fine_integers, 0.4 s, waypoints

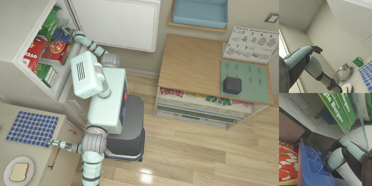R 471 -580 1223, 69 -24 -68, 53 -47 70, 0, tips 18 36 68, 14 41 105, 5 37 62. L 316 230 1114, 88 1 -47, -47 0 -88, 81, tips 13 26 94, 17 -104 94, 4 -104 95. Base. Camera -231 382 2250, 5 -44 -90, -100 -10 -1
47141,-57960,122309,21694,11272,7352,0,1778,3648,6760,1430,4111,10473,486,3681,6223,31576,22995,111422,-15642,15555,-9319,8060,1291,2573,9439,1742,-10372,9442,376,-10437,9539,0,0,0

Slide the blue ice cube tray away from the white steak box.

45624,-57739,121915,21588,11240,7405,0,1712,3497,6792,1422,3898,10444,487,3694,6205,31531,22941,111453,-15646,15559,-9316,8060,1287,2616,9443,1745,-10369,9447,375,-10433,9537,-19,7,-2
